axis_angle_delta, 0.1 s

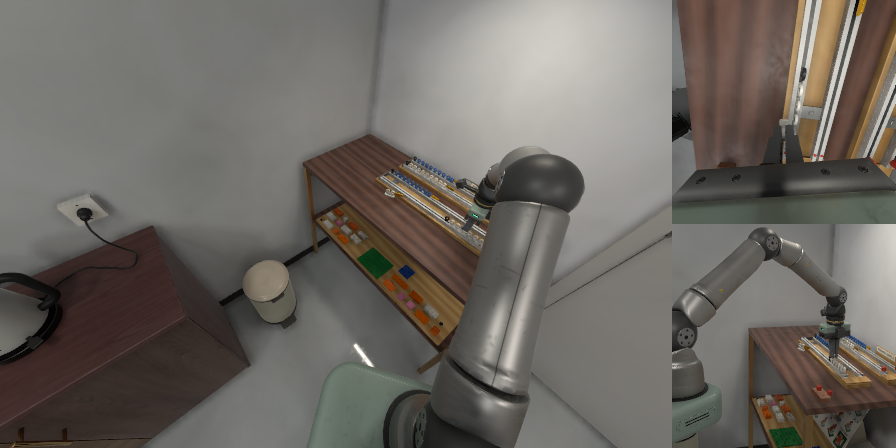R 652 -127 908, 4 1 -100, 91 -41 3, 4. Base. Camera 7 171 1544, 63 18 -75, 27 -96 0

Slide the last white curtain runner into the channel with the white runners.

position: -2.2 -4.7 0.8; rotation: -0.04 0.16 -0.99 6.1; gripper: 0.0
base: 0.0 0.0 0.0
